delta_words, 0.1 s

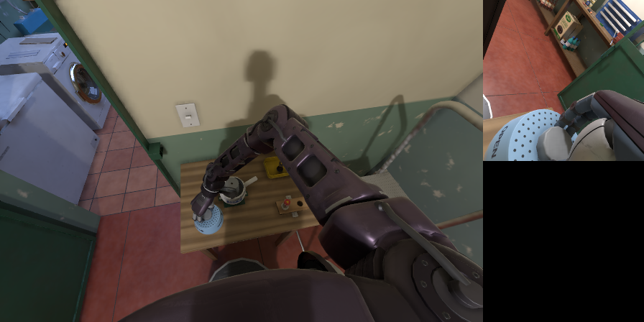R -133 661 211, 0 100 0, -69 0 -73, 32, tips 12 16 105, 20 61 105, 5 60 105, -8 34 51, -18 33 45. Base. Head -13 55. Camera 796, 0 82 57, 100 0 0

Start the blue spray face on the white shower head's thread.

R right 5 up 59 away 8 ccw 5 close 15t502524494i499488497m500488496r500500499l500500499 B500500500 E501500
